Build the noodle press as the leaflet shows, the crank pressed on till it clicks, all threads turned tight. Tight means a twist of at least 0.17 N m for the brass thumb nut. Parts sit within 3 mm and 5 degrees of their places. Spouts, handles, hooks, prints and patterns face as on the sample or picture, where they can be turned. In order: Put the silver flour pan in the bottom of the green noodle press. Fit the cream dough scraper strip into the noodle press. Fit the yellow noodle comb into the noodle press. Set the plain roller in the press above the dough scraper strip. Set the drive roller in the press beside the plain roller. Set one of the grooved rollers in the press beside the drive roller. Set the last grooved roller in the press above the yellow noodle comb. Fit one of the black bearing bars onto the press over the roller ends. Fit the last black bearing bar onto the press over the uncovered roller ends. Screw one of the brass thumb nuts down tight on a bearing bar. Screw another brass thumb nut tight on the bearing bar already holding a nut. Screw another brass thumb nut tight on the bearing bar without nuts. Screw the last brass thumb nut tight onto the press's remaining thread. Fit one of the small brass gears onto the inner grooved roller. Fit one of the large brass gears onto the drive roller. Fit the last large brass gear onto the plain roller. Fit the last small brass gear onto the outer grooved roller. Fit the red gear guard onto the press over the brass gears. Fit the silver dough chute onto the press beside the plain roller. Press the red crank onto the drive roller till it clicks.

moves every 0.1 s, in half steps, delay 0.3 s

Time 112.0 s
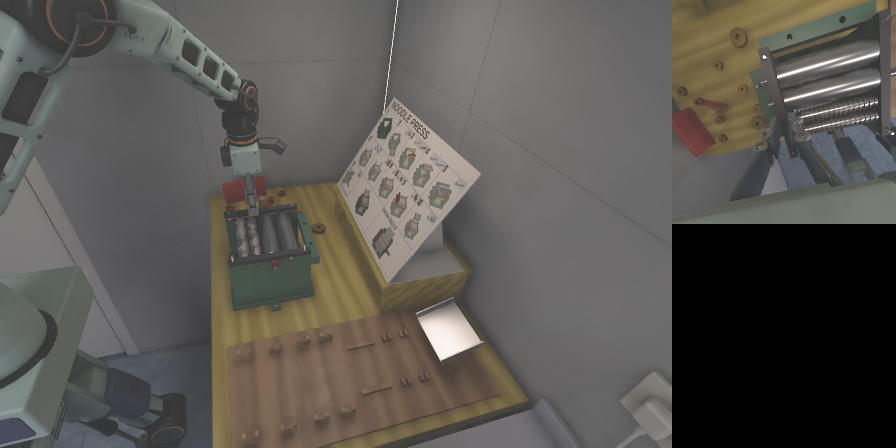C538 R454633434501600504527504404013e426516362

hold
hold
R500502500
R500492500
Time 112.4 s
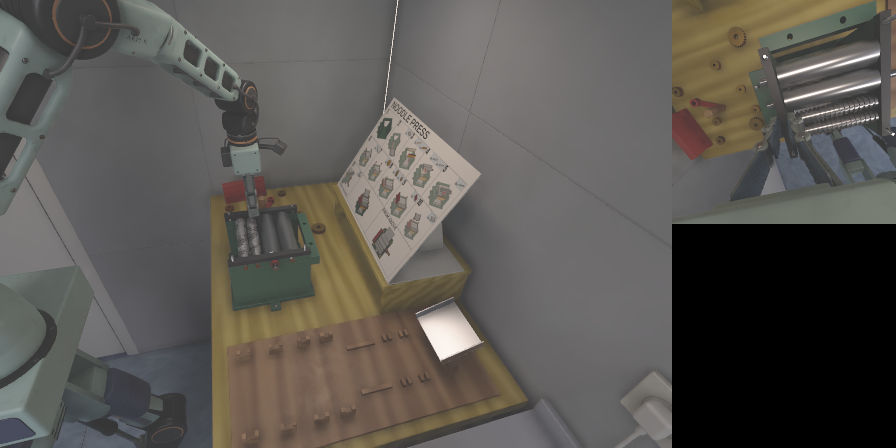C538 R454633434502600502527501404013e426516364

R500478500
R498468499
R498472499498500499500
R501482498
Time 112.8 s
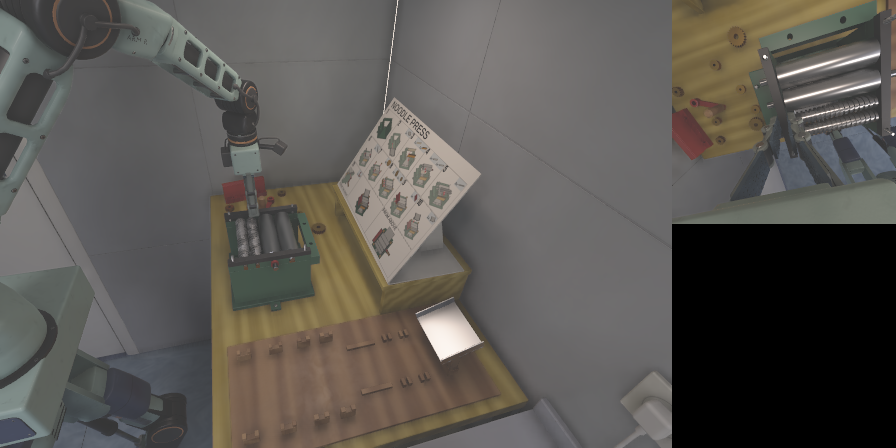C538 R454632434502600502527501404013e426516363

R503490499498500499500
hold
hold
hold
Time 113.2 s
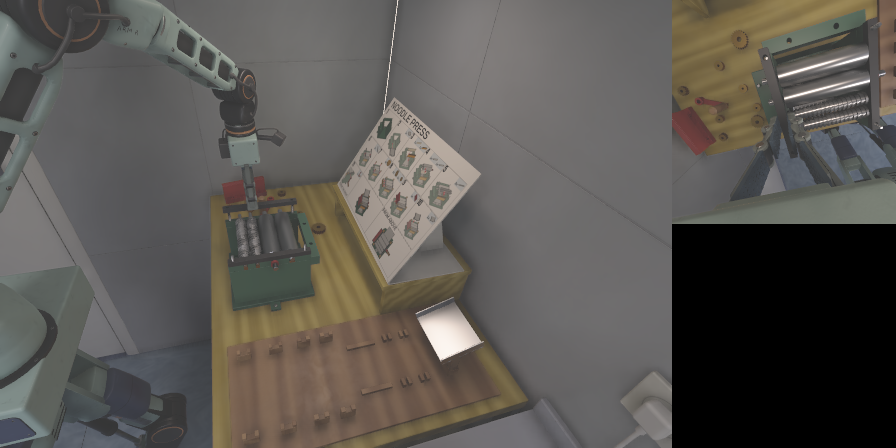C538 R454627434502600501527500404013e424514362

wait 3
R497502501
R497504501
R497506501
R498506499
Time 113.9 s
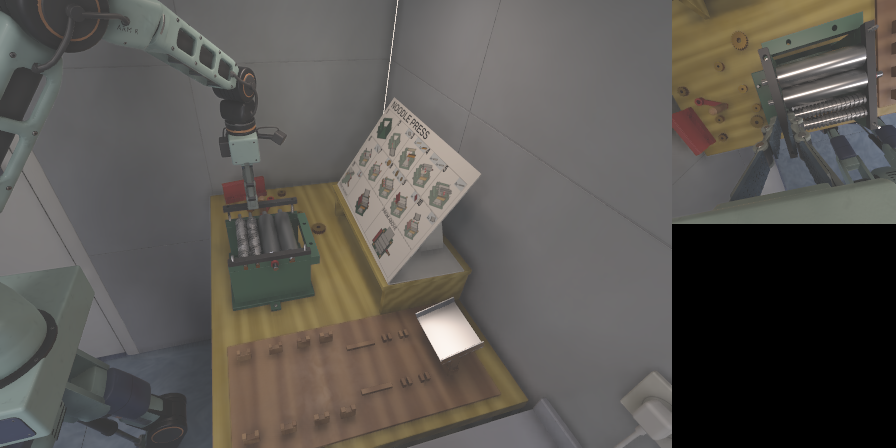C538 R454627434502600501527500404013e424514362

R500506500
R500506500
hold
hold
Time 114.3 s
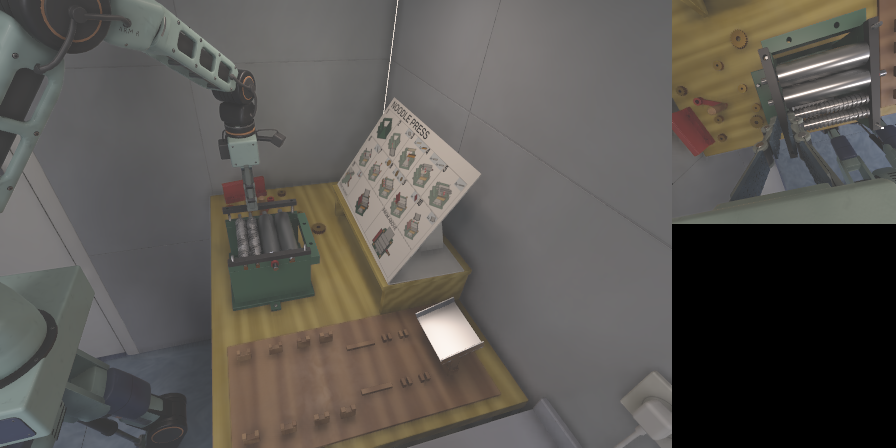C538 R454629434502600501527500404013e425515363

hold
R500502500503500502500
R500508500506500501500
R500510500507502500500
R499512502504500500500
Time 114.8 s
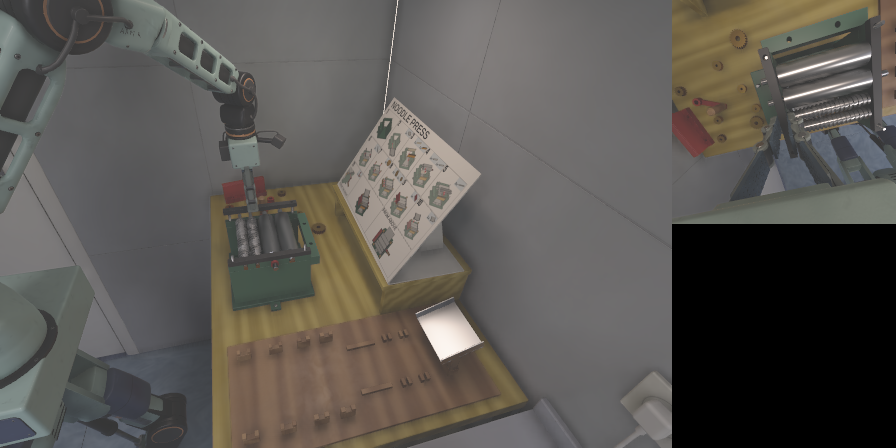C538 R454629434502600501527500404013e425515362

R499512502
R499514502
R499510502498502499500
R499510502497502498500
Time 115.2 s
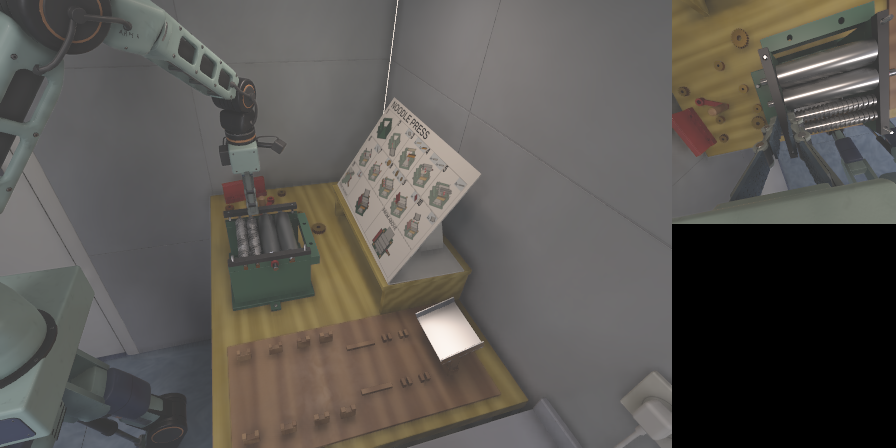C538 R454632433501600505527504404013e426515362

R500510500497500498500
hold
R500510500
hold
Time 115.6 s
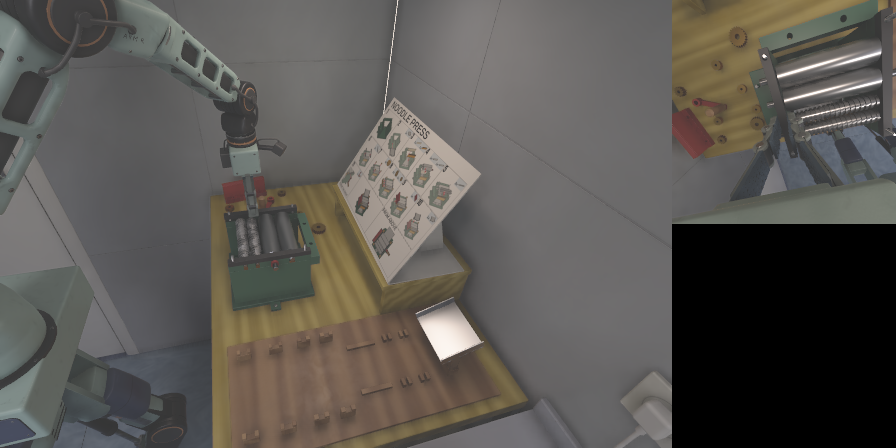C538 R454633434502600503527502404013e426516363

hold
R500502500
R500492500
R500478500
R500468500
R500472500498500499500
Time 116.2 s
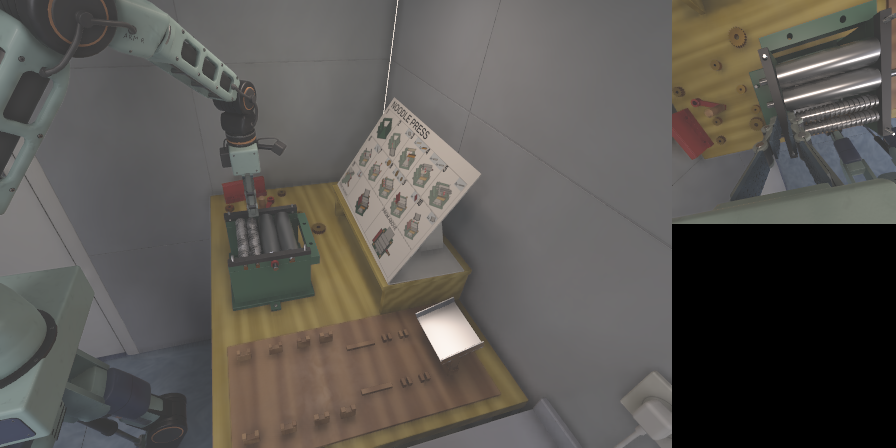C538 R454633434502600502527502404013e425516363

R500480500
R501490498498500499500
hold
hold
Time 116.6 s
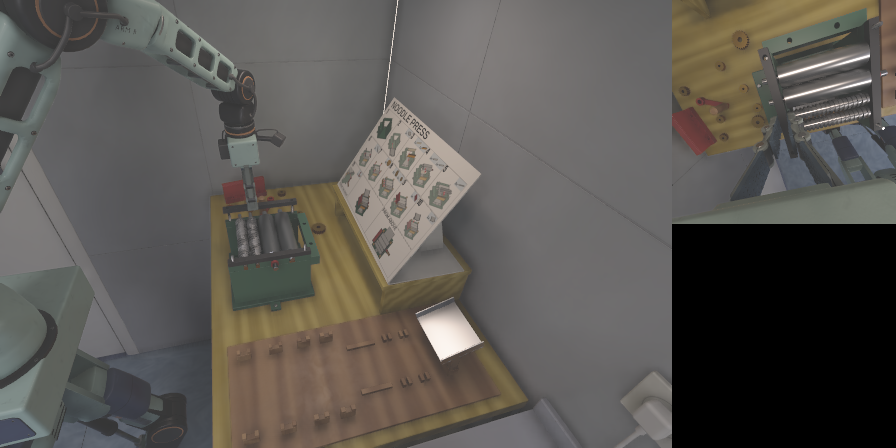C538 R454627434503600502527501404013e424514362

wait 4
R500504500
R500510500
R500512500
R500508500
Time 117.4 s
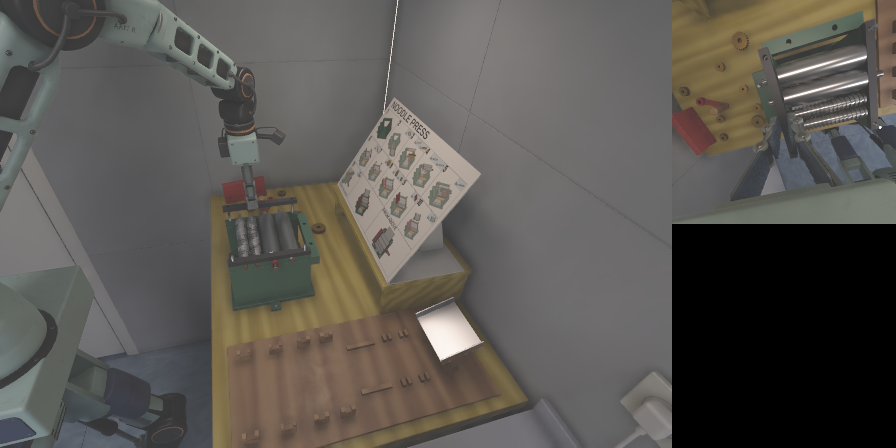C538 R454627433503600501527501404013e424514362

R500504500
hold
hold
hold
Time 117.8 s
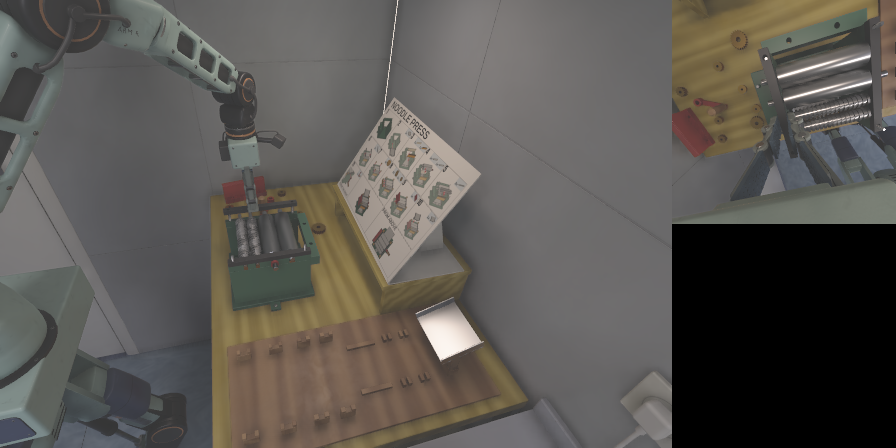C538 R454629433503600501527501404013e424515363

R500502500503500502500
R499506502506500501500
R500510500506500501500
R500510500506500501500
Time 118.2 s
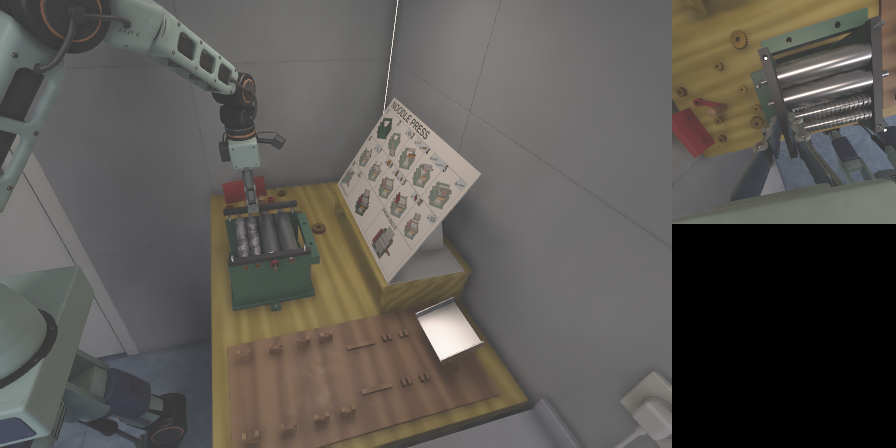C538 R454630434502600502527502404013e425515362

R499514502
R499514502
R499512502497502498500
R501510503495502497500
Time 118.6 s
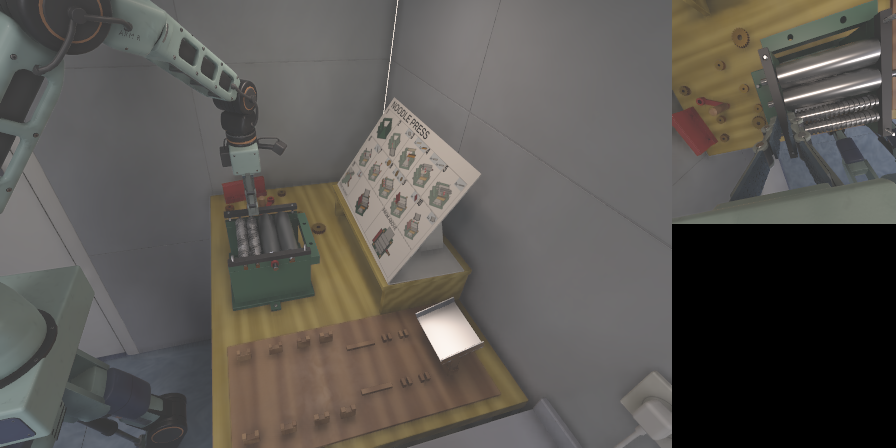C538 R454632433501600506527506404013e426515361

R502512501
hold
hold
R500502500498500499500
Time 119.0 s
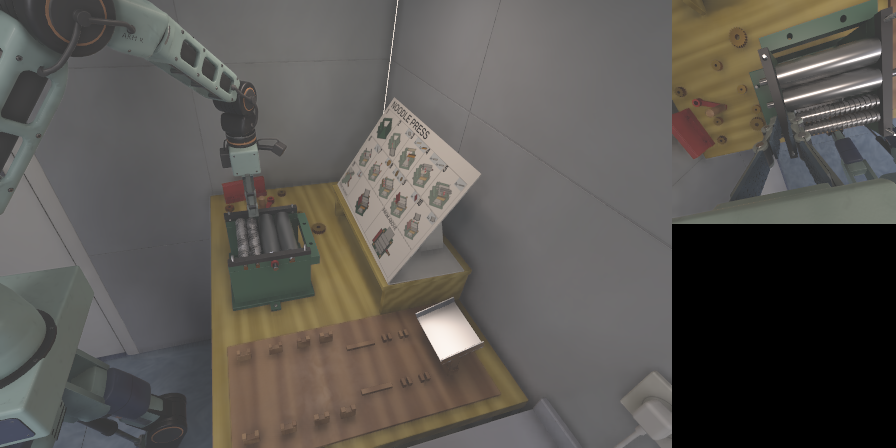C538 R454633434502600503527502404013e426516363

R500494500497500498500
R500480500
R500466500
R501466503
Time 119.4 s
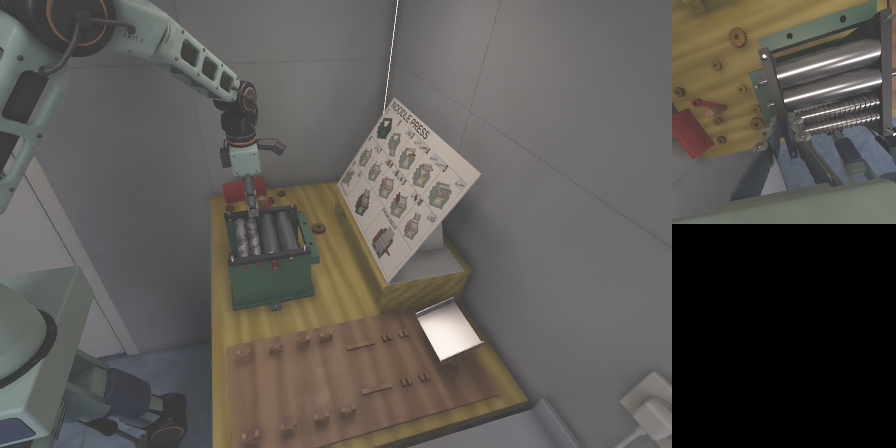C538 R454633434503600502527501404013e425516363

R498474511
R493490524e507510511
R490504536
R492522533
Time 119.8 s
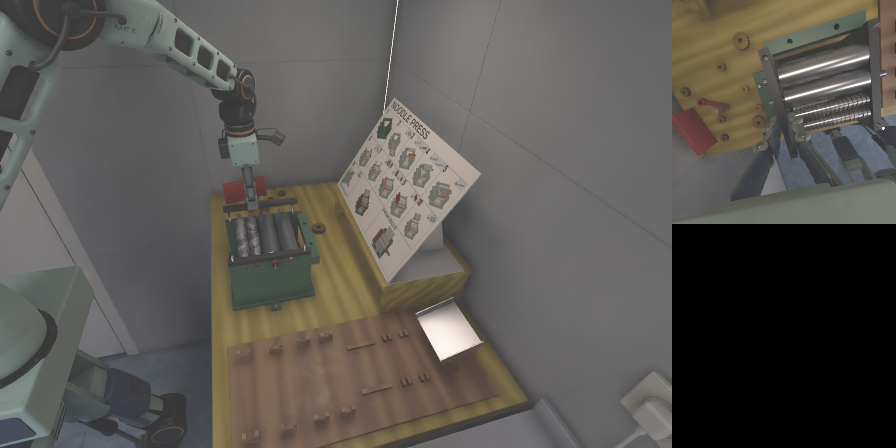C538 R454627434503600502527501404013e424514362

R492532525500500500500
R495532516
R498526508
R499520502
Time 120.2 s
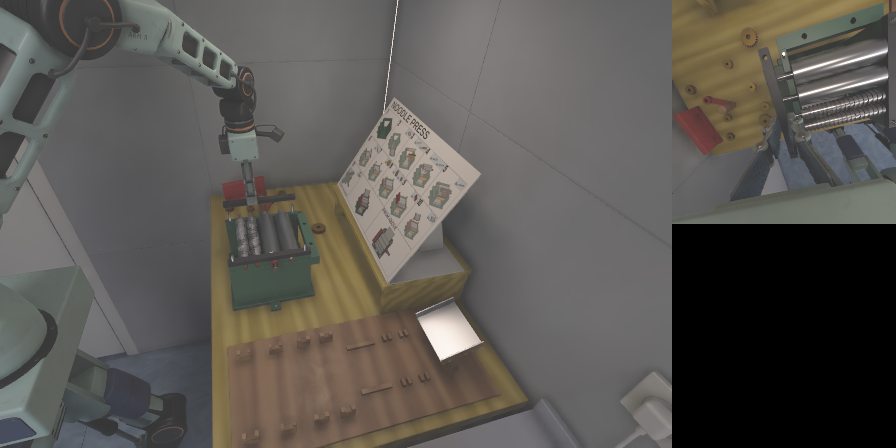C538 R452631441503600501527501404013e426519368

R499514497
R500508496
R501502494
R503498495
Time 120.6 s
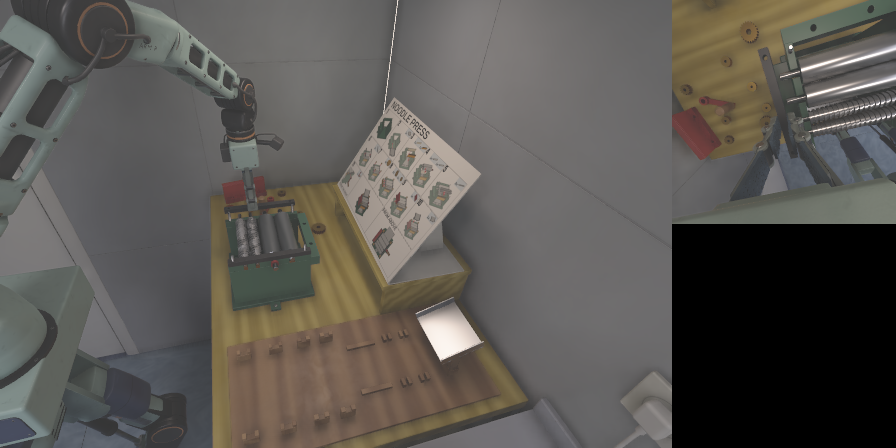C538 R452635442503600502527501404013e426521370

R503496495
R500498496
hold
hold
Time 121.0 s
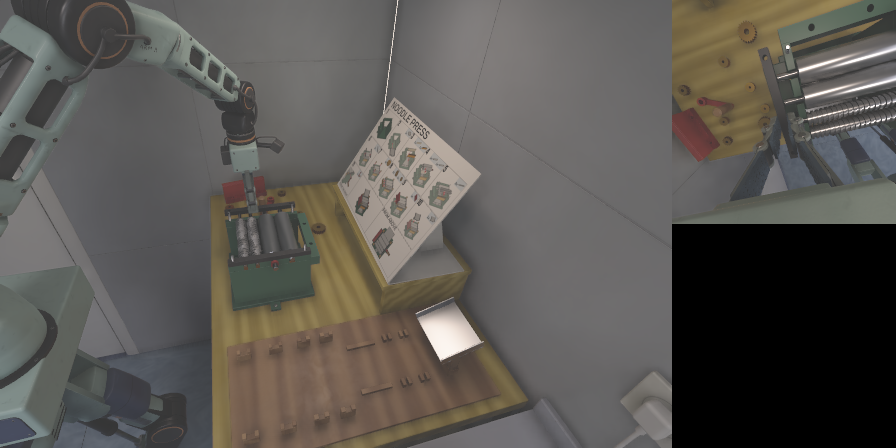C538 R452636441503600502527501404013e427520369

R499492502
R498484503
R499468502
R500458496
R504462486
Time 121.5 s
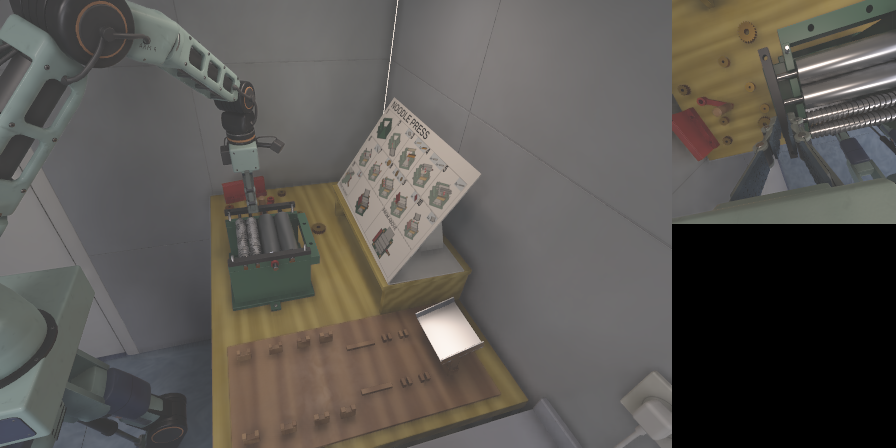C538 R452635441503600502527501404013e426520369

R507476476
R508490475
R508496475
R505500480
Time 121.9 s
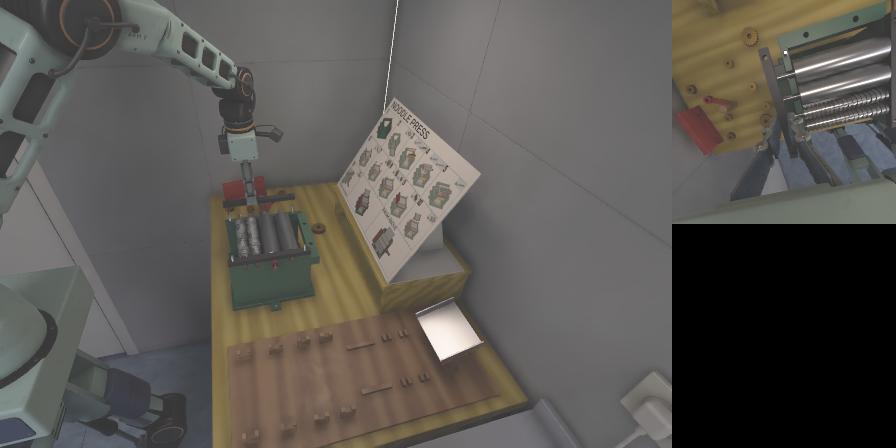C538 R452628439503600502527501404013e424516365

R505500484
R503500490
hold
hold
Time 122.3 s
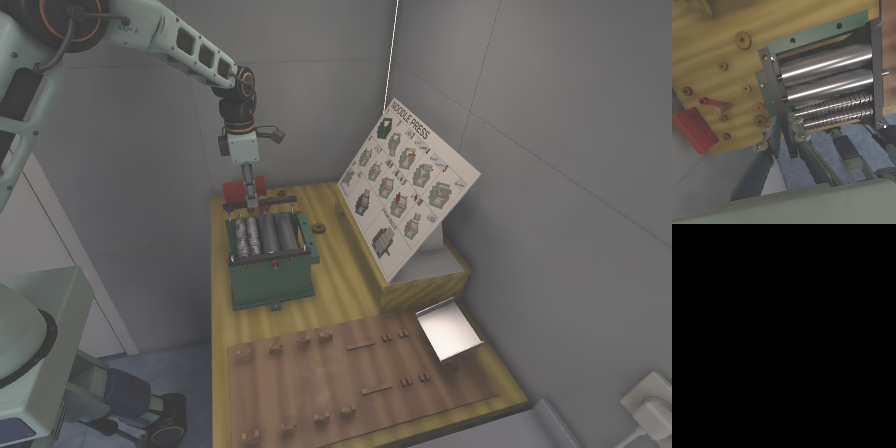C538 R454627434503600502527501404013e424514362

hold
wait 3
R498502499
R498508499
R498510499
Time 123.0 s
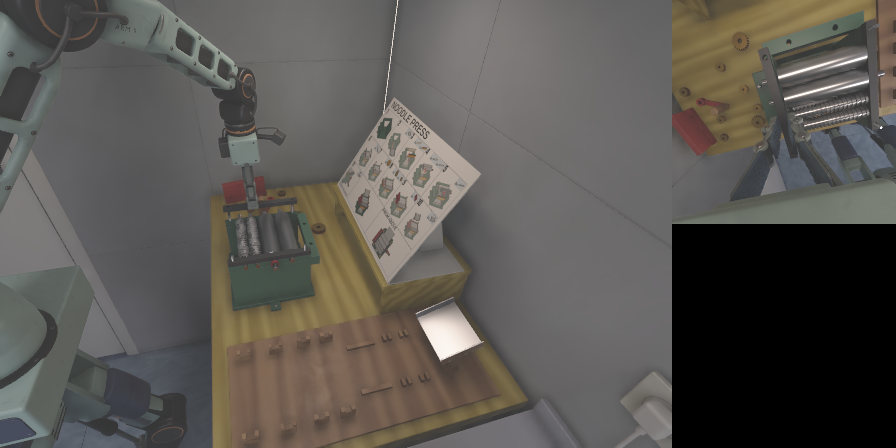C538 R454627434503600502527501404013e424514362

R498508499
R500504500
hold
hold
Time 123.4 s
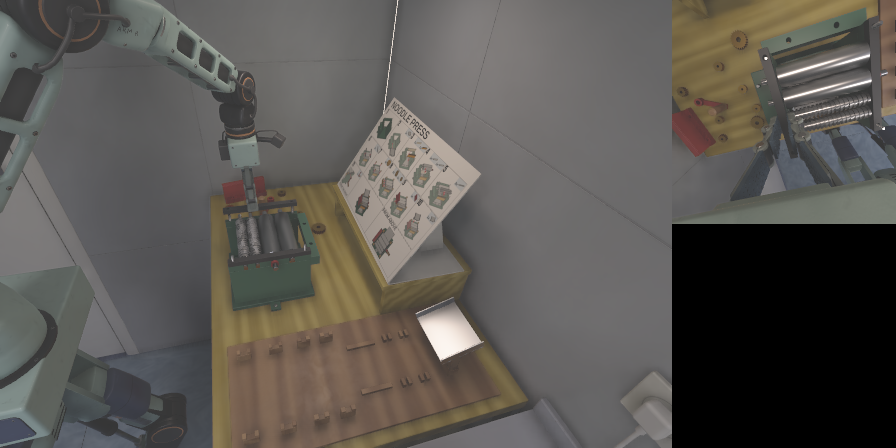C538 R454629433503600502527501404013e424515362

hold
R500502500504500500500
R500506500508500502500
R500510500508500502500
R500512500506500501500
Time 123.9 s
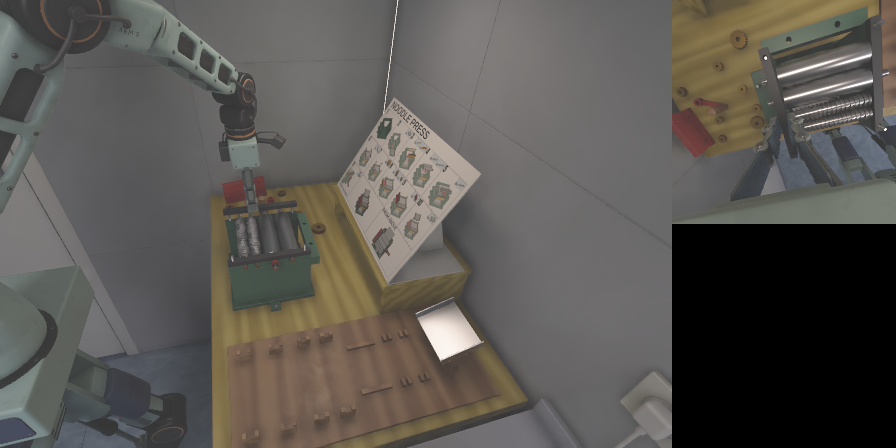C538 R454630434503600502527501404013e425515362

R499514502
R499512502
R499510502497500498500
R500508500495500497500
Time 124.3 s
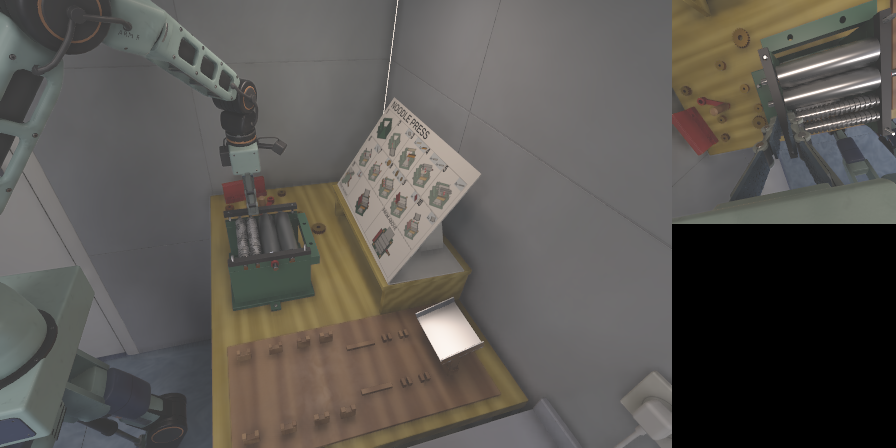C538 R454632433501600507527507404013e426515361

hold
hold
hold
hold
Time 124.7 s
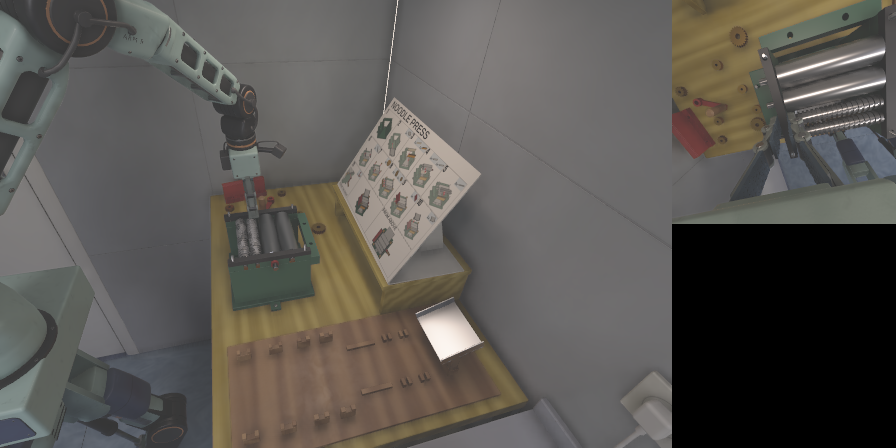C538 R454634434503600504527503404013e426516363

R500502500498500499510
R500502500498500499508
hold
hold
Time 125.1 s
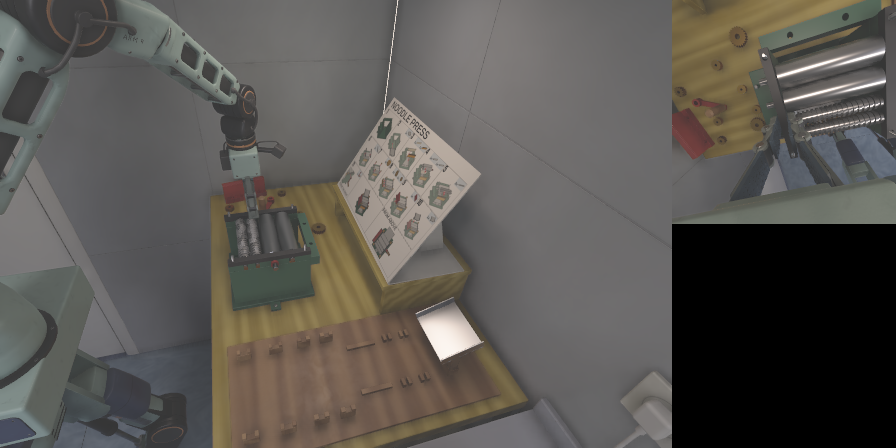C538 R454634433502600505527504404014e426516363

hold
hold
R501492498
R500482496
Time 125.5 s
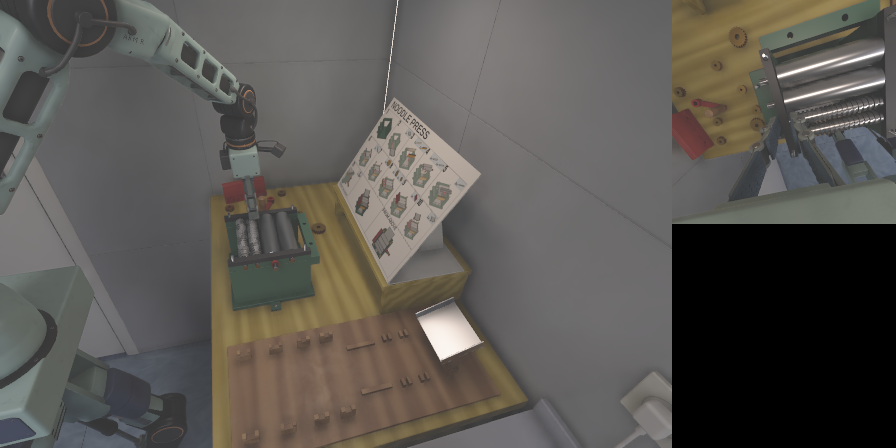C538 R454634434503600504527503404021e426516363

R502470485
R507466469
R515472448
R521480431
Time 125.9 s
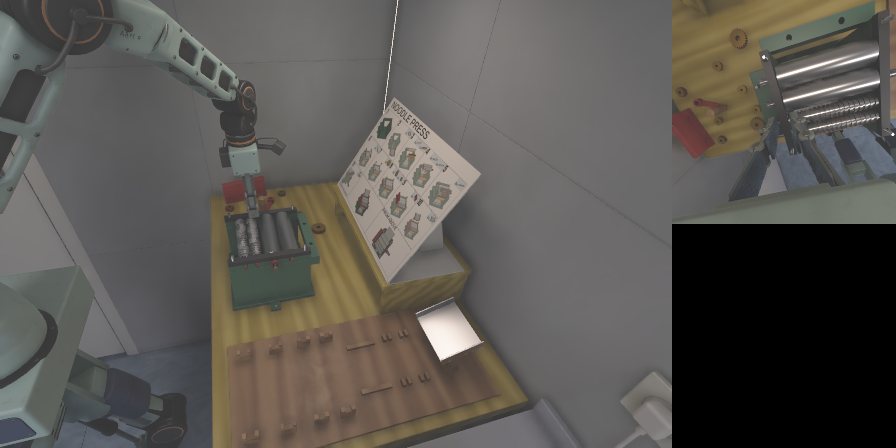C538 R454631432503600504527503404022e424514361

R523484418
R524486414
R522488420499500502500
R520490435
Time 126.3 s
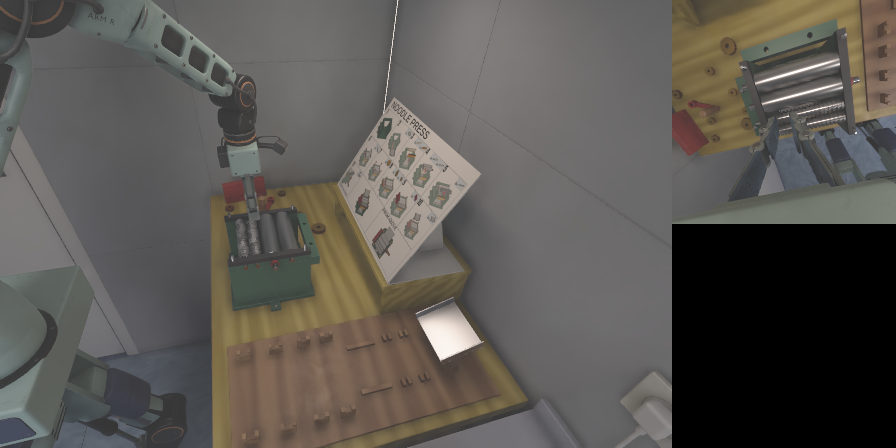C538 R457626421503600504527503404022e422509354

R513492454
R508496472
R503498488
hold
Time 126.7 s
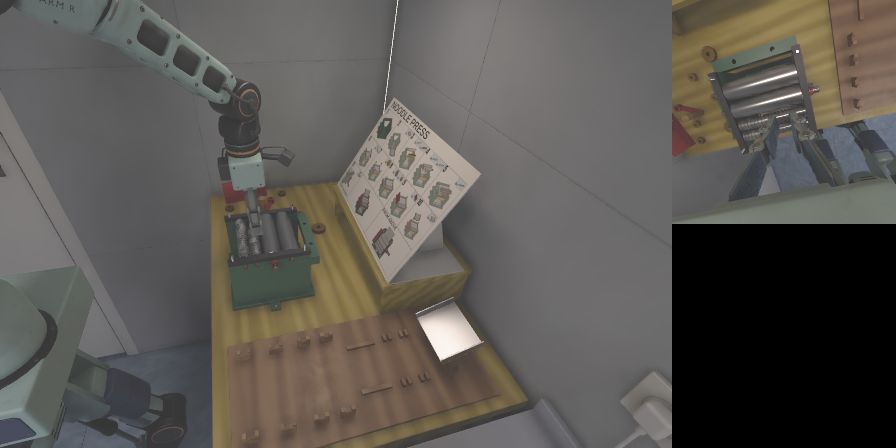C538 R462623404502600505527504404022e418504342

hold
R500500500
hold
B500502500
B500505500
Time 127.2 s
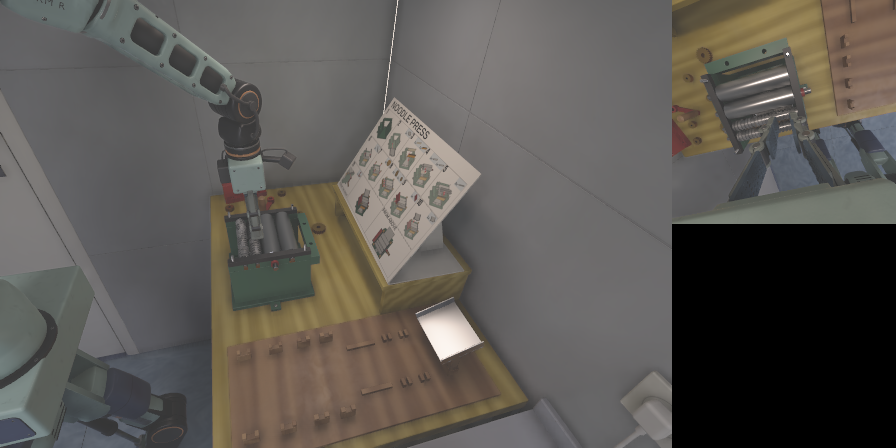C538 R462623402502600504527503404022e418503342

B500509500
B500512500
B500515500
B500519500
B500522500
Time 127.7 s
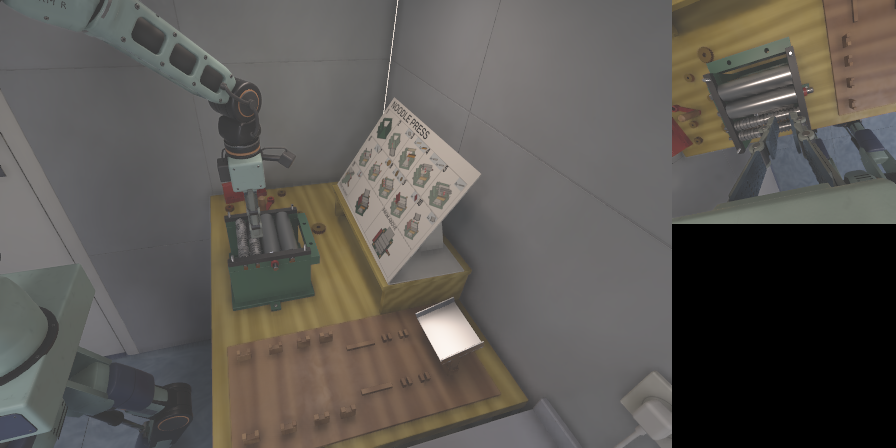C538 R462623404502600504527503404022e417503345

B500525500
B500527501
B500530501
B500532500
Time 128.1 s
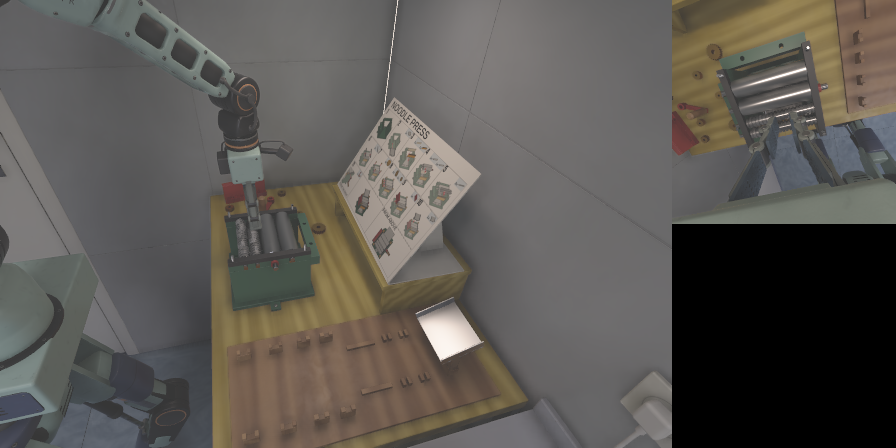C538 R459623413502600504527503404022e414504354

B500534500
B500536500
B500537500
B500538500
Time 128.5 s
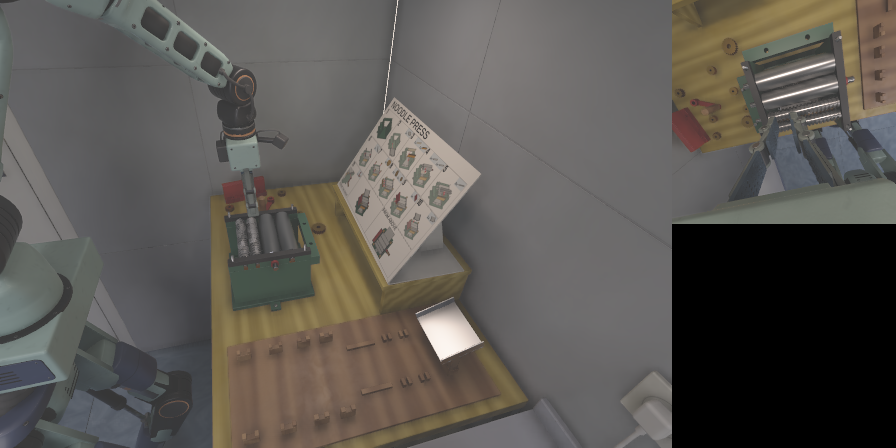C538 R456623424502600504527503404022e411504364

B500538501
B500538501
B500539500
B500539500
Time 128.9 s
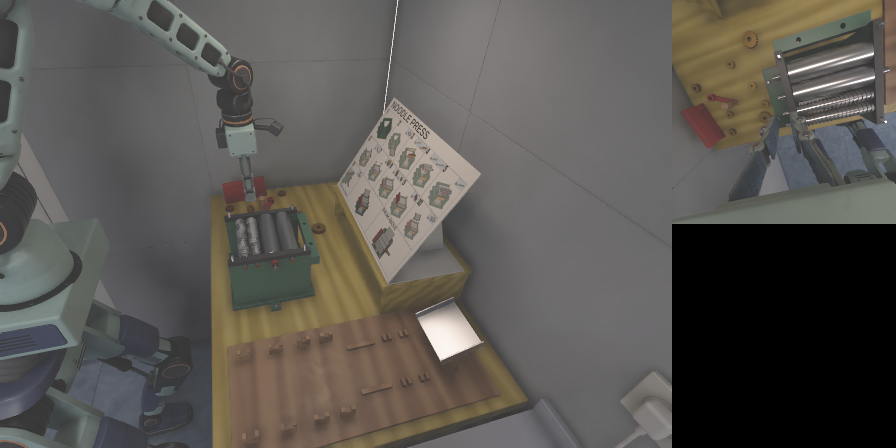C538 R451623441502600504527503404022e406504383

B500538500
B500537501
B500535500
B501534500
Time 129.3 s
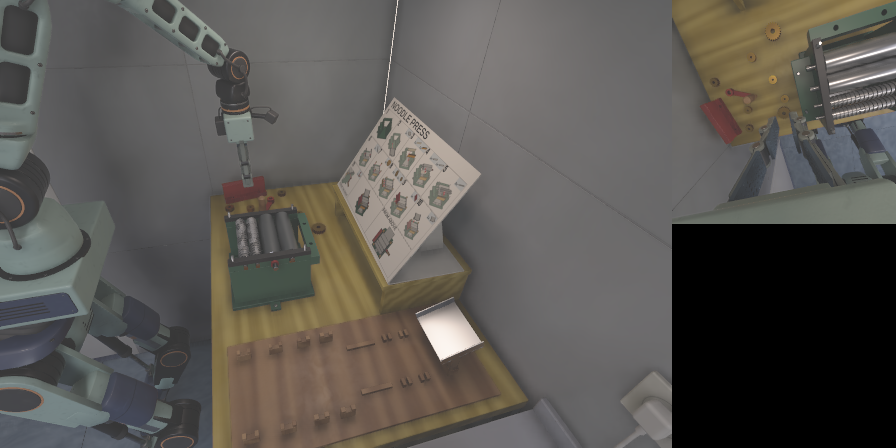C538 R446623458502600504527503404022e401504400

B501532500
B500530501
B500527500
B500525500
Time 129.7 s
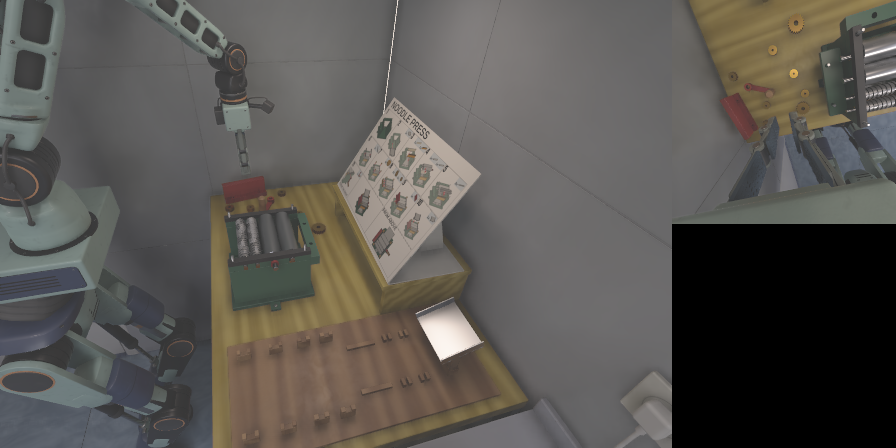C538 R442623471502600504527503404022e398504411

B500522500
B500518500
B500515500
B500512500
